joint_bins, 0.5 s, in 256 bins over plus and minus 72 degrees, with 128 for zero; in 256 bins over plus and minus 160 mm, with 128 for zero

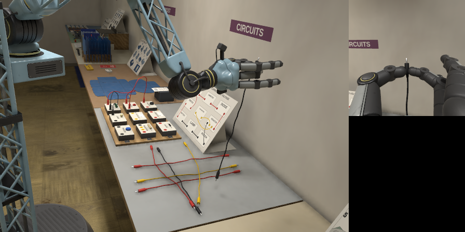R joints 77 53 2 93 -56 -80 120, 492 -788 508, 92 -34 18, -33 -94 -4, 4, tips 0 -14 157, 30 93 177, 0 13 161, -30 94 177. Torso joints 707. Base. Camera -431 -1201 712, 72 58 -39, 65 -75 8

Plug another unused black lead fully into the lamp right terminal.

128 126 128 132 128 127 127 0 128 128 128 128 128 128 128 128 128 128 128 128 128 128 128 128
